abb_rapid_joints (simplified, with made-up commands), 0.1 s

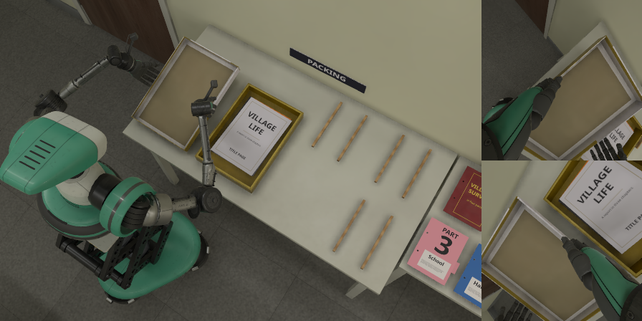R joints 48 28 -33 101 54 -86 126, 566 -50 925, 17 88 -44, 31 -47 -82, 30, tips 56 104 74, 27 144 96, 4 154 101, -18 145 97, -40 122 86. L joints 49 39 -33 98 67 -82 117, 570 117 928, 12 -90 -43, -33 -44 83, 31, tips 56 -104 75, 27 -145 95, 4 -155 100, -18 -145 97, -40 -122 85. Torso joints 232. Base. Camera -48 -838 2639, 27 26 -93, 55 -83 -7
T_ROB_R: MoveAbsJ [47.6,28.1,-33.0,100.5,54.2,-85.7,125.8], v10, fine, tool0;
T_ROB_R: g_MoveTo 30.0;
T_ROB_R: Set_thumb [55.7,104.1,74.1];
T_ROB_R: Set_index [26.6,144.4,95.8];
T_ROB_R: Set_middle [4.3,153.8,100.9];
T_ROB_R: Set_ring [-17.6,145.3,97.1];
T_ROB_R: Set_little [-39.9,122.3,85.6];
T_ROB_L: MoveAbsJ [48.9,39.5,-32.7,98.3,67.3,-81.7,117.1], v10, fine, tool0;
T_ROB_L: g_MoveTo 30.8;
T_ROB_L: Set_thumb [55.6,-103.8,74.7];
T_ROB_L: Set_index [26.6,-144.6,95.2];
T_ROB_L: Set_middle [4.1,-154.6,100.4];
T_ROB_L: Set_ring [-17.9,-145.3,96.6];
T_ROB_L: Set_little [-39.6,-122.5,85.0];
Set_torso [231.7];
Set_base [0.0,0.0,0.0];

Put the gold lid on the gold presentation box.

T_ROB_R: MoveAbsJ [42.1,31.5,-28.6,108.7,55.6,-78.4,122.7], v400, fine, tool0;
T_ROB_R: g_MoveTo 14.7;
T_ROB_R: Set_thumb [55.9,104.5,74.3];
T_ROB_R: Set_index [26.6,138.7,102.4];
T_ROB_R: Set_middle [4.3,147.8,107.9];
T_ROB_R: Set_ring [-17.6,140.7,102.6];
T_ROB_R: Set_little [-39.8,122.4,85.5];
T_ROB_L: MoveAbsJ [43.0,43.9,-27.4,105.4,71.0,-73.6,113.1], v300, fine, tool0;
T_ROB_L: g_MoveTo 15.1;
T_ROB_L: Set_thumb [55.6,-103.8,74.6];
T_ROB_L: Set_index [26.7,-137.7,102.0];
T_ROB_L: Set_middle [3.4,-150.0,105.8];
T_ROB_L: Set_ring [-16.8,-141.1,101.8];
T_ROB_L: Set_little [-39.7,-122.5,85.0];
